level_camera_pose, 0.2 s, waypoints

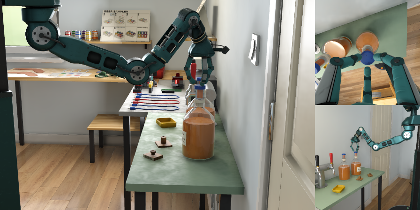R 164 275 1546, 0 100 0, -77 -1 -64, 35, tips 0 -25 153, 23 13 153, -23 13 153. Base. Camera 573, 0 23 97, 100 -1 0
R541569636500600500423499436035t500500500i500500500m500500500 B500500500

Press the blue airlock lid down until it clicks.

R541569636500600500423499436027t500504500i495497500m505497500
